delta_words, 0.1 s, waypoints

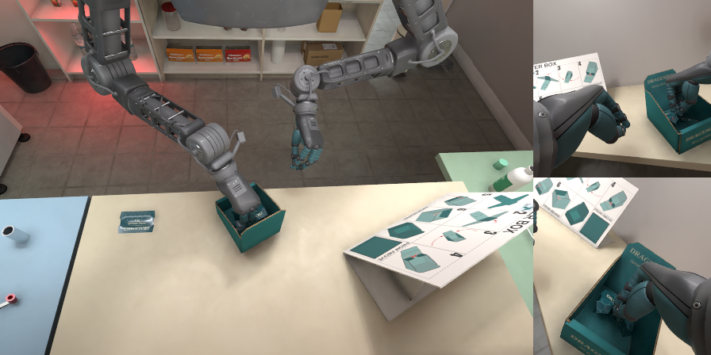R 1 678 301, 12 99 -4, 60 -11 -79, 0, tips 16 33 125, 22 49 125, 4 48 126, -13 47 122. L 120 631 424, -26 87 -43, -47 27 84, 0, tips 11 -43 121, 21 -49 125, 3 -52 126, -13 -51 121. Camera 745, 6 86 51, 100 -7 0

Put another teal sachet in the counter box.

R down 16 away 1 tipaway 0 close 1t500518494i498492497m501495497r500500500 L right 1 tipaway 0t499502499i500501499m501502499r500500500
